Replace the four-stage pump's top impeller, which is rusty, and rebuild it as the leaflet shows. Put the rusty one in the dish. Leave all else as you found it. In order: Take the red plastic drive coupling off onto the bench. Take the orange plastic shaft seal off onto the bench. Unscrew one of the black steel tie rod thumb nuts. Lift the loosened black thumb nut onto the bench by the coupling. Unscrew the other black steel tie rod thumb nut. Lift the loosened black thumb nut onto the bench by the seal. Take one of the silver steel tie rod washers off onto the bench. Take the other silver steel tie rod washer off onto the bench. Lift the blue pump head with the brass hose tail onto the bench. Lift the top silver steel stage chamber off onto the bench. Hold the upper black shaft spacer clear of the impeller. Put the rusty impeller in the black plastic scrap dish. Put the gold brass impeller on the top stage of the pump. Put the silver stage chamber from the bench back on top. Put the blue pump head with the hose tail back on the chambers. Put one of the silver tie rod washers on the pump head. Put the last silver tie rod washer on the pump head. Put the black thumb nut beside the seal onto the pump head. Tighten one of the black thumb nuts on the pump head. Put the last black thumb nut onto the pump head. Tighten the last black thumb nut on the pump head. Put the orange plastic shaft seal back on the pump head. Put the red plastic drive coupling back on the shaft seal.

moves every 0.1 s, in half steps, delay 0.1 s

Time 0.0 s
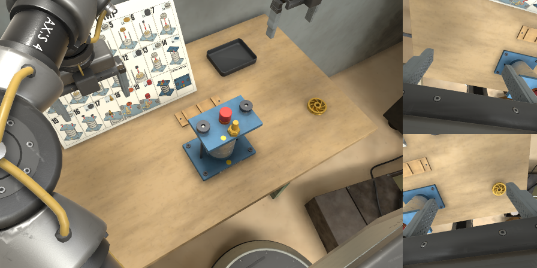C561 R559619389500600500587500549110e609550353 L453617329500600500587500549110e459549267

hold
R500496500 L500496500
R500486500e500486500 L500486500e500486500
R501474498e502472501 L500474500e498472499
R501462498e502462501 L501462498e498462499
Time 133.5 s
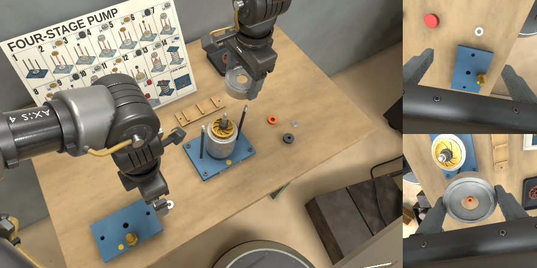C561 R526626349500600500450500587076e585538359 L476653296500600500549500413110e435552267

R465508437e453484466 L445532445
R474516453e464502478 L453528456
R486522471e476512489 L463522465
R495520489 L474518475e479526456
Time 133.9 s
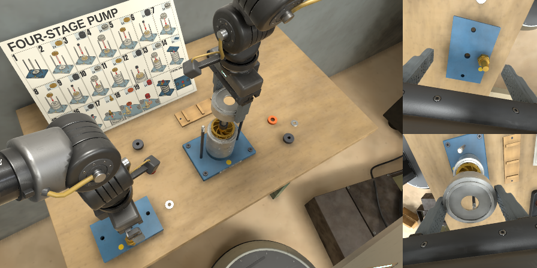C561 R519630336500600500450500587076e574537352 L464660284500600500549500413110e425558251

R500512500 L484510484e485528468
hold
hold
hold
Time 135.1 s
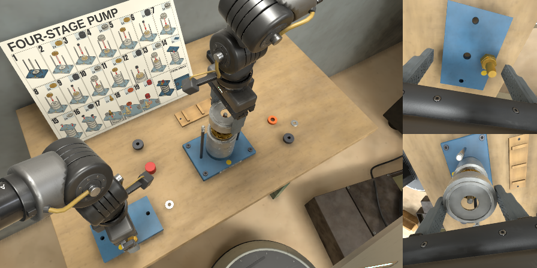C561 R519641336500600500451500587076e572545354 L461674283500600500549500413110e424571249

R501542498502500501500 L501542498
R501540498 L501528498
R500530500 L501514498
R500520500
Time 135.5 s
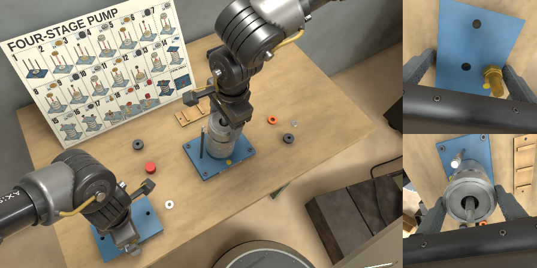C561 R519649336500600500451500587076e571551354 L461681283500600500549500413110e424575249

R502508501 L500500500
hold
hold
R501502498500500500519 L500500500500500500460
L501500503
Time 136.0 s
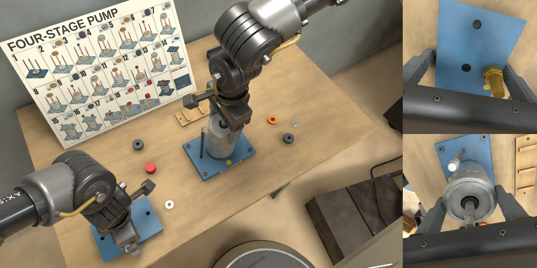C561 R519651336499600500451500587076e570553354 L461681283500600500549500413110e424576249

hold
L501498498
hold
L501498498
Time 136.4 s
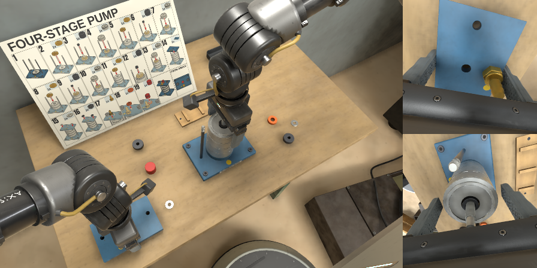C561 R519651336500600500451500587095e570553354 L461681283500600500549500413094e424576249

hold
R500496500 L500496500
R502480501 L500486500
R502456501e507464497 L500470500e497476501
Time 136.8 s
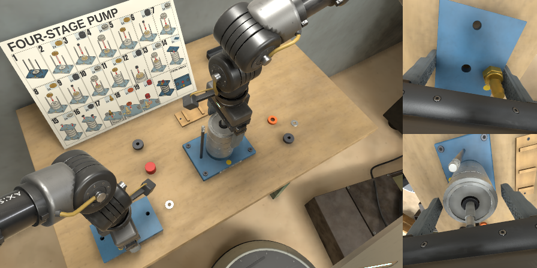C561 R519651336500600500451500587095e570553354 L461681283500600500549500413094e424576249

R501424498e510440492 L503444502e497456501
R507408500 L508420506e499442502
R538446512 L516404511e504432508
R567498526 L525396520
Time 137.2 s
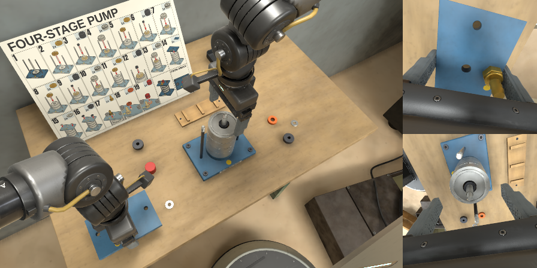C561 R520635336499600500451499587095e573542353 L462668283500600500549500413094e424568249

R583538535 L536398532
R584552536 L543404544
R584556533 L552414548
R579554530e559530534 L559424552
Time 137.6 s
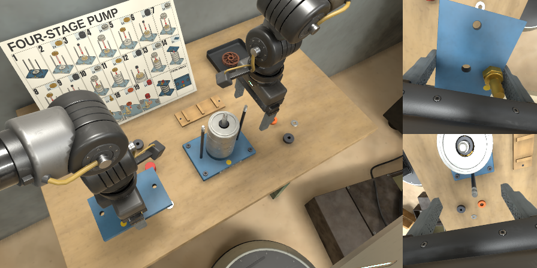C561 R537643343499600500451500587095e586545362 L470648290500600500549500413094e427553254

R577556529 L565434557
R579558530 L569442562e557448566
R579560533 L575450568
R578560532 L578458570
